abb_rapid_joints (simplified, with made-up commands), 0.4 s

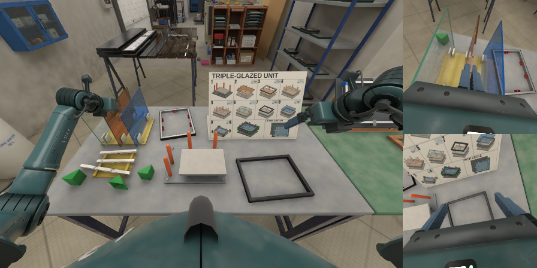R joints 36 70 -22 127 -116 89 42, 448 -328 250, 53 1 -85, 1 -100 0, 110. L joints 35 36 -11 88 -148 68 8, 644 379 182, 75 2 -66, 0 -100 -3, 4. Torso joints 468. Base. Head 0 45. Camera 111 0 548, 71 0 -71, 0 -100 0
T_ROB_R: MoveAbsJ [36.3,70.0,-21.7,127.3,-115.7,88.9,41.8], v10, fine, tool0;
T_ROB_R: g_MoveTo 110.0;
T_ROB_L: MoveAbsJ [35.4,35.6,-11.5,88.0,-148.2,68.4,7.8], v10, fine, tool0;
T_ROB_L: g_MoveTo 3.7;
Set_torso [467.8];
Set_base [0.0,0.0,0.0];
Set_head [-0.1,44.9];

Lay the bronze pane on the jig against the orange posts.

T_ROB_R: MoveAbsJ [36.2,70.1,-21.7,127.3,-115.7,88.8,41.8], v10, fine, tool0;
T_ROB_L: MoveAbsJ [43.1,36.9,-11.7,89.9,-145.8,77.3,8.3], v200, fine, tool0;
T_ROB_L: g_MoveTo 0.3;
Set_base [-0.2,0.2,0.0];
